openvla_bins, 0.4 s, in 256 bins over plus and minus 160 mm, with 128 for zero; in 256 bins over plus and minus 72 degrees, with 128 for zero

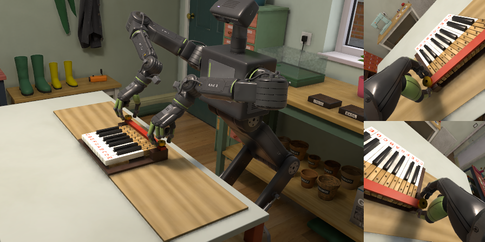R -216 -22 1525, -4 92 40, -92 12 -38, 35, tips 15 22 124, 24 72 126, 7 72 125, -10 40 66, -21 39 59. L -69 69 1323, -3 92 40, 92 -13 38, 34, tips 15 -22 124, 24 -71 125, 6 -71 125, -10 -40 66, -22 -39 59. Base. Camera 675, 4 -92 -40

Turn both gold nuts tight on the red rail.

128 128 129 130 66 101 92 128 128 128 128 128 128 128 128 128 128 128 128 128 128 128 127 128 129 130 66 101 89 128 128 128 128 128 128 128 128 128 128 128 128 128 128 128 128 128 128
